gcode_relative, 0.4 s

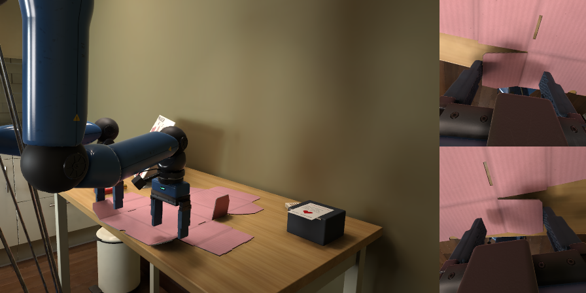R 350 -142 45, 0 3 -100, 1 -100 -3, 91. L 348 143 44, 1 -2 -100, 1 -100 2, 91. Base. Camera -183 -763 390, 75 64 -16, 66 -75 3

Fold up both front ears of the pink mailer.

T1 G91 G1 X0.3 Y-14.2 Z-27.5 A0.0 B0.0 C0.0 S89.7
T2 G91 G1 X0.1 Y14.5 Z-27.0 A0.0 B0.0 C0.0 S90.0
